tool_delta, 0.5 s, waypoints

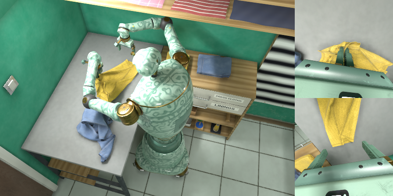R -185 1315 1253, -1 100 0, -88 -1 47, 110. L -399 1382 1079, -13 99 7, 48 0 88, 4. Base. Camera 1501, -2 84 54, 100 2 0

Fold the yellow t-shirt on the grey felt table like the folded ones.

R499500500499500501500 L541498526499505500496 B500500500
